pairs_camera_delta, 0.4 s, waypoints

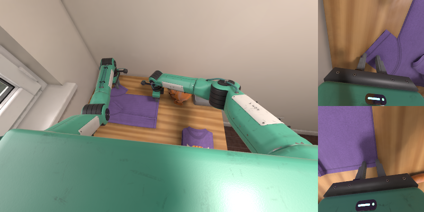R -12 -54 897, 1 50 87, 10 -86 50, 28. L -315 -157 956, 0 51 86, -10 86 -50, 28. Base. Head 6 60. Camera 765, 0 -50 -87

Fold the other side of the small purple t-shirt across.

R: position x=+0 y=+4 z=+1 rotation rx=+0.1 ry=+0.0 rz=-0.1 grip=-6 | L: position x=+0 y=+5 z=+1 rotation rx=+0.1 ry=+0.1 rz=+0.5 grip=-6 | base forward=+0 left=+0 turn_left=+0.0
